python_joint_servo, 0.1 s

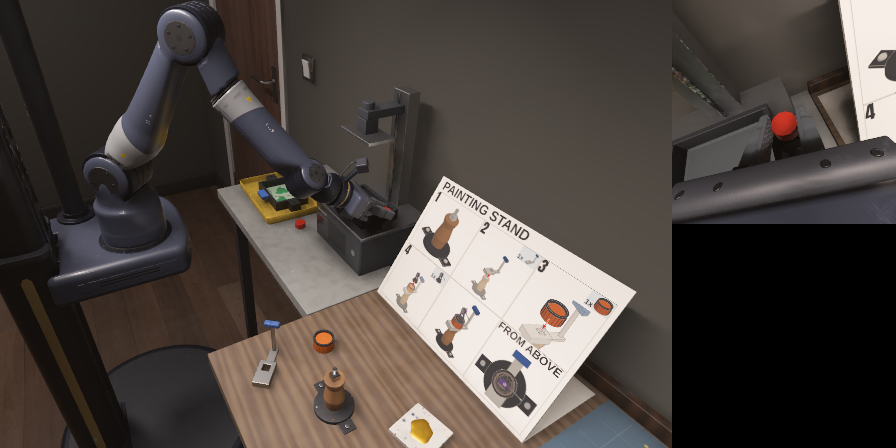R joints 39 42 96 -67 -29 46, 579 -289 157, 85 -10 -52, -12 -99 0, 29. Torso joints 534. Base. Camera 41 -1019 699, 41 73 -54, 88 -48 2
arm.servo_j([0.679, 0.727, 1.677, -1.177, -0.512, 0.808])
arm.gripper.move(0.029)
torso.move(0.534)
base.move(0.000, 0.000, 0.000)

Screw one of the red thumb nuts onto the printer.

arm.servo_j([0.615, 0.704, 1.725, -0.786, -0.406, 0.567])
arm.gripper.move(0.020)
